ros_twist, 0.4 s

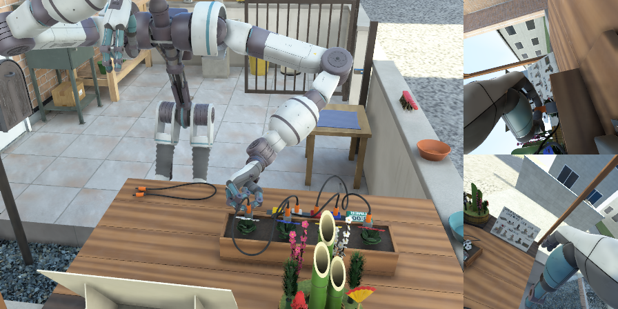R 596 69 566, 1 0 -100, 100 0 1, 119, tips 21 -14 152, 30 130 154, 6 130 155. L 664 438 128, 85 44 -30, -51 84 -19, 0, tips 19 -43 132, 28 -69 135, 9 -56 78. Camera 1709 598 926, -85 -17 -50, -19 98 -2

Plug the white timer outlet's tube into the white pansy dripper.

right_twist: {linear: {x: 0.000, y: 0.000, z: 0.000}, angular: {x: 0.00, y: 0.00, z: 0.00}}
right_gripper: {position: 0.119}
right_thumb: {thumb_x: 0.000, thumb_y: 0.000, thumb_z: 0.000}
right_index: {index_x: 0.000, index_y: 0.000, index_z: 0.000}
right_middle: {middle_x: 0.000, middle_y: 0.000, middle_z: 0.000}
left_twist: {linear: {x: -0.001, y: 0.000, z: 0.016}, angular: {x: 0.16, y: 0.09, z: 0.00}}
left_gripper: {position: 0.000}
left_thumb: {thumb_x: -0.002, thumb_y: 0.015, thumb_z: 0.009}
left_index: {index_x: -0.002, index_y: -0.014, index_z: 0.010}
left_middle: {middle_x: 0.000, middle_y: 0.000, middle_z: 0.000}
